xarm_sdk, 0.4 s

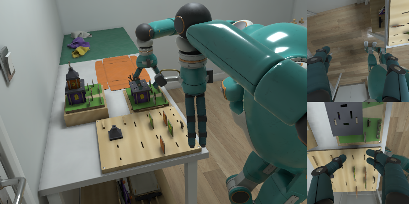R 461 -244 117, 1 1 -100, -97 -24 -1, 48, tips 0 -37 146, 12 28 147, -12 29 147. L 329 308 272, 0 0 -100, 0 -100 0, 126, tips 0 75 145, 12 -74 147, -12 -74 147. Base. Camera 392 857 631, 4 -88 -48, -100 -1 -7
right.set_servo_cartesian([461.4, -244.2, 117.4, -179.4, 0.3, -76.3])
right.set_gripper_position(324)
right.move_thumb(0.0, -36.9, 145.9)
right.move_index(11.5, 27.7, 146.6)
right.move_middle(-11.5, 28.9, 147.1)
left.set_servo_cartesian([329.2, 307.7, 272.0, 179.9, -0.1, 0.0])
left.set_gripper_position(850)
left.move_thumb(0.0, 75.1, 145.4)
left.move_index(11.5, -74.0, 146.6)
left.move_middle(-11.5, -74.0, 146.5)
base.move(0.0, 0.0, 0.0)

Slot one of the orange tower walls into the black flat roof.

right.set_servo_cartesian([417.5, -154.3, 105.7, -179.6, 0.5, -76.4])
right.set_gripper_position(117)
right.move_thumb(0.0, -16.2, 145.9)
right.move_index(11.5, 15.7, 146.7)
right.move_middle(-11.5, 15.2, 147.2)
left.set_servo_cartesian([329.2, 307.7, 272.1, 179.9, -0.1, 0.0])
base.move(-0.1, -0.3, 0.0)
